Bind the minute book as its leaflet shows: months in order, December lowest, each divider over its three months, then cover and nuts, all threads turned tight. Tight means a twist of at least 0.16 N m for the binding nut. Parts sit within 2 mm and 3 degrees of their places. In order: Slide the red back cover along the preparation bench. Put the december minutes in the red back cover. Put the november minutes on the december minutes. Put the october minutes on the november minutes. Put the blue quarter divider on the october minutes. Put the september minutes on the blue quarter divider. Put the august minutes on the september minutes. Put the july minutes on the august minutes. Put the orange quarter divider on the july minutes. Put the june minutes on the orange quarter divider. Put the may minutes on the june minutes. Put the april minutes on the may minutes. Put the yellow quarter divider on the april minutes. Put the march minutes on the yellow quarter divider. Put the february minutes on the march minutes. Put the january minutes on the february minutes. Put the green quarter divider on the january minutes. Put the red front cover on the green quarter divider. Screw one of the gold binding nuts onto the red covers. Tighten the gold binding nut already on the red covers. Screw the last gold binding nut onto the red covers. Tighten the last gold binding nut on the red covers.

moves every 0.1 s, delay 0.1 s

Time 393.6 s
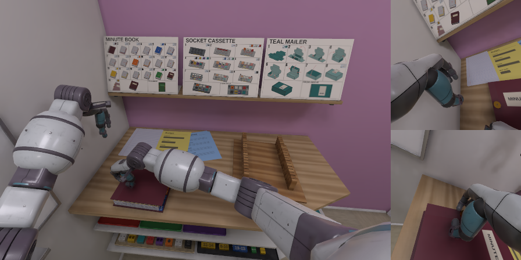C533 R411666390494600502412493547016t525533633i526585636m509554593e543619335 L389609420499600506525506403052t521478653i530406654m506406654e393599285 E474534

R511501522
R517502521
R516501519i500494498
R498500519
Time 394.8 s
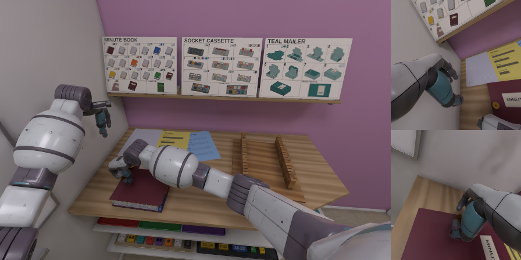C533 R404666391494600502412493547016t525532633i526584635m509554593e536617336 L389609420498600506525506403052t521478653i530406654m506406654e394599286 E474534

R516502503t501501500
R521500511t499500500
R514499512
R505499508t499500500
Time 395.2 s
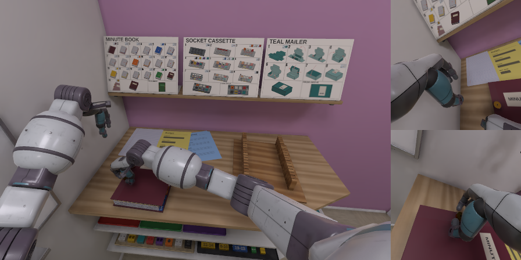C533 R410666394494600502412494547016t525533633i526584635m509554593e541617336 L389609420499600506525506403052t521478653i530406654m506406654e393599285 E474534

hold
hold
hold
R500499494501500500500
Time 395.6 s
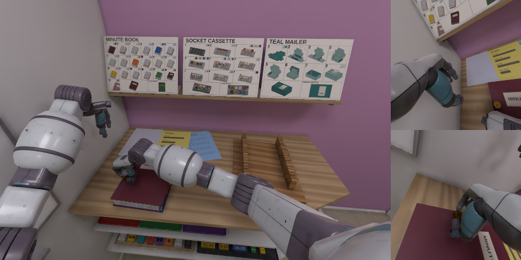C533 R411667394494600502412494547016t525533633i526584635m509554593e542617337 L389610420499600505525506403052t521478653i530406654m506406654e394599285 E474534

R500499487
R501500480
R503499480
R504500495
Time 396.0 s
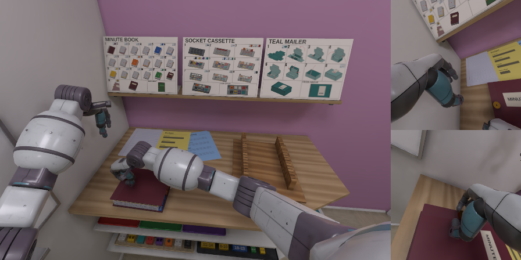C533 R411666388494600503412493547016t525533633i526584635m509554593e544619335 L389610420499600505525506403052t521478653i530406654m506406654e394599285 E474534

R505501513
R508500522
R512501522
R518501522
